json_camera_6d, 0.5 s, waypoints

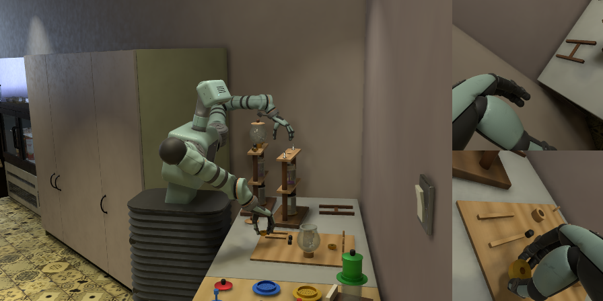R 138 300 1764, 3 98 20, 98 -7 20, 23, tips 12 20 104, 18 56 106, 3 56 105. L 281 -62 2376, 3 98 19, -91 -6 42, 69, tips 13 1 104, 18 -80 105, 3 -79 105. Base. Camera 697, -3 -98 -20
{"right": {"position": [0.138, 0.300, 1.764], "rotation": [-0.210, -0.186, 0.960, 0.977, -0.070, 0.200], "gripper": 0.023, "thumb": [0.012, 0.020, 0.104], "index": [0.018, 0.056, 0.106], "middle": [0.003, 0.056, 0.105]}, "left": {"position": [0.281, -0.062, 2.376], "rotation": [-0.424, 0.186, -0.886, -0.905, -0.060, 0.421], "gripper": 0.069, "thumb": [0.013, 0.001, 0.104], "index": [0.018, -0.080, 0.105], "middle": [0.003, -0.079, 0.105]}, "base": [0.000, 0.000, 0.000]}

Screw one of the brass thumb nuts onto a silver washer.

{"right": {"position": [0.258, 0.160, 1.818], "rotation": [-0.381, -0.169, 0.909, 0.924, -0.104, 0.368], "gripper": 0.008, "thumb": [0.014, 0.030, 0.102], "index": [0.017, 0.048, 0.104], "middle": [0.003, 0.053, 0.104]}, "left": {"position": [0.282, -0.062, 2.376], "rotation": [-0.424, 0.186, -0.886, -0.905, -0.060, 0.421], "gripper": 0.069, "thumb": [0.013, 0.001, 0.105], "index": [0.018, -0.080, 0.105], "middle": [0.003, -0.079, 0.105]}, "base": [0.000, 0.000, 0.000]}
